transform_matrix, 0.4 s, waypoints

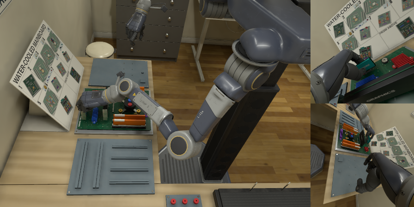R 384 -305 162, 0 0 -100, 50 87 0, 32, tips 15 15 109, 16 80 109, 6 44 74, -10 40 66, -21 39 60. L 595 39 45, 34 -8 -94, -94 0 -34, 0, tips 15 -42 122, 24 -57 126, 6 -57 126, -10 -43 56, -22 -42 51. Base. Camera 424 746 825, -12 -69 -72, -99 6 10
right matrix: -0.867 0.498 0.000 0.384 0.498 0.867 0.001 -0.305 0.000 0.001 -1.000 0.162; gripper: 0.032; thumb: 0.015 0.015 0.109; index: 0.016 0.080 0.109; middle: 0.006 0.044 0.074; ring: -0.010 0.040 0.066; little: -0.021 0.039 0.060
left matrix: -0.025 -0.939 0.343 0.595 -0.997 -0.002 -0.078 0.039 0.074 -0.344 -0.936 0.045; gripper: 0.000; thumb: 0.015 -0.042 0.122; index: 0.024 -0.057 0.126; middle: 0.006 -0.057 0.126; ring: -0.010 -0.043 0.056; little: -0.022 -0.042 0.051
base: 0.000 0.000 0.000

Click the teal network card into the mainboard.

right matrix: -0.867 0.498 0.000 0.384 0.498 0.867 0.000 -0.305 0.000 0.000 -1.000 0.163
left matrix: -0.027 -0.939 0.344 0.595 -0.997 -0.002 -0.082 0.039 0.078 -0.345 -0.935 0.045; gripper: 0.003; thumb: 0.015 -0.041 0.122; index: 0.024 -0.060 0.126; middle: 0.007 -0.059 0.126; ring: -0.010 -0.044 0.055; little: -0.021 -0.042 0.051
